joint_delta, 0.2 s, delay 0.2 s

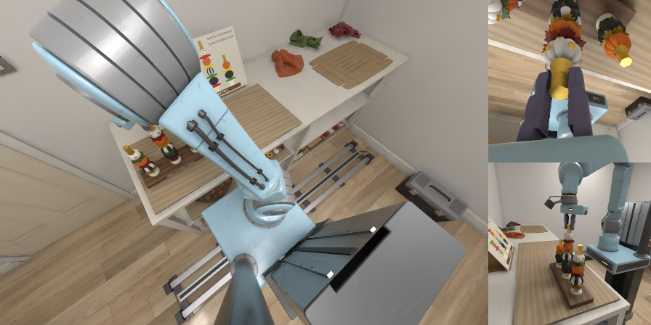R joints -58 23 -44 105 -1 70 133, 473 187 282, 0 0 -100, 56 -83 0, 17. Torso joints 552. Camera -9 148 700, 37 -27 -89, -58 -81 0

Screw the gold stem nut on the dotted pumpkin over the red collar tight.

R501499502501499499496510
